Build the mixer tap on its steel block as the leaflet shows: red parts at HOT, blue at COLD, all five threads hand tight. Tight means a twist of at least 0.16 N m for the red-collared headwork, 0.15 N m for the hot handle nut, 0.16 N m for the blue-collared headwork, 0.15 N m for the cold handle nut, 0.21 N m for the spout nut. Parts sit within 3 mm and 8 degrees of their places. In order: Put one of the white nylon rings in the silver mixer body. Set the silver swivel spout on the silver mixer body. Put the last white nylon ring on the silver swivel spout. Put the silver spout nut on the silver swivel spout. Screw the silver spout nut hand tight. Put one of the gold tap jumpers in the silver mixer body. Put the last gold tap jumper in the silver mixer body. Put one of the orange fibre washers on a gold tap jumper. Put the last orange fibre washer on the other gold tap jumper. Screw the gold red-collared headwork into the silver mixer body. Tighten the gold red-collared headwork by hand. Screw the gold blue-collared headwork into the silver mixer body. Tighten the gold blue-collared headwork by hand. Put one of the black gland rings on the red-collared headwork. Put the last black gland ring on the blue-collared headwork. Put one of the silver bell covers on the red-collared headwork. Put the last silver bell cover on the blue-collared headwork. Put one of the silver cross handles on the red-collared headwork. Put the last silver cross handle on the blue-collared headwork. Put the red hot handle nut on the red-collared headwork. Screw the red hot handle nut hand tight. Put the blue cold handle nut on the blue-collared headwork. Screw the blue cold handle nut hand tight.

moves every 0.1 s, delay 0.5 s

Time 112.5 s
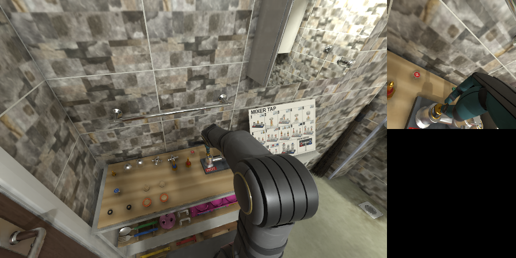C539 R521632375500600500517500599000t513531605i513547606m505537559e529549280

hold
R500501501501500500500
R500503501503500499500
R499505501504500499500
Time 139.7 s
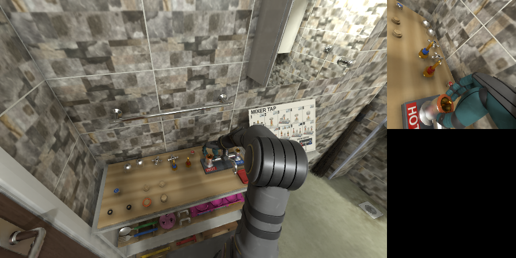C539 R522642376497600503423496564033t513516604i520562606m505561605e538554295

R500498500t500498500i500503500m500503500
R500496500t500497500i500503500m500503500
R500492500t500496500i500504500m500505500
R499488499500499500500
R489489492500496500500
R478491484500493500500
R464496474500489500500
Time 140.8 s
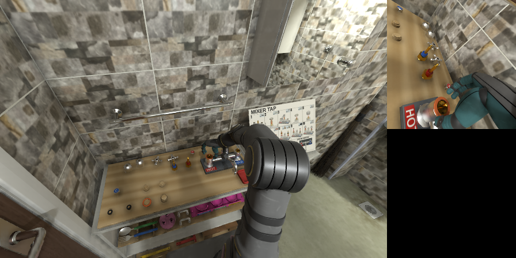C539 R520639374497600503422496562044t513511604i520567606m506568605e536553292

R444508460499481500500
R444508460499481501500
R444508460499480501500
R444509460500480501500
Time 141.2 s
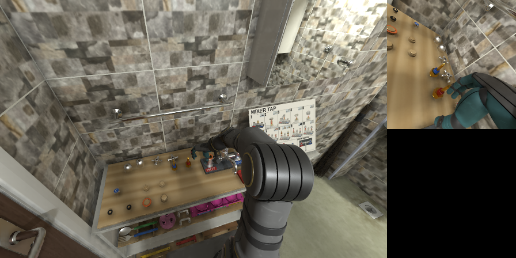C539 R503639362497600503411496546044t513511604i520567606m506568605e533551287

R444509460500480500500
R445509460500481500500
R447509462499482500500
R453509466499484501500
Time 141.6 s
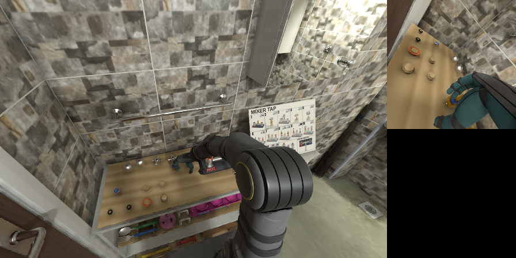C539 R486642351496600502404496528044t513511604i520567606m506568605e530550284

R460509471500487501500
R470509478500491501500
R479509485
R488507492
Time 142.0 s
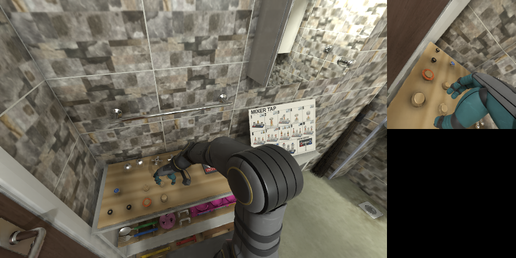C539 R466645336496600501400496504044t513511604i520567606m506568605e526551286

R495504496500499500500
R498501499
R500500500
hold
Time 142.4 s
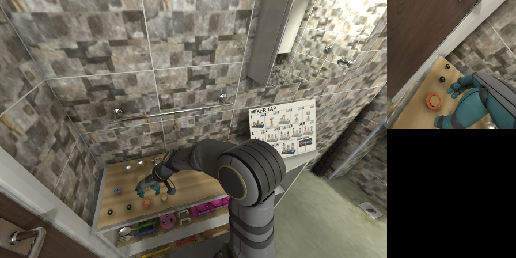C539 R455648328496600500400496492044t513511604i520567606m506568605e524552290

hold
R501505501
R501511501
R501517501
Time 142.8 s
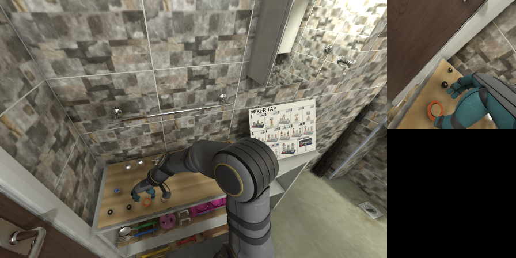C539 R453649327496600500401496491044t513511604i520567606m506568605e523553291

R501520501
R501519501
R501515501
R501509501
hold
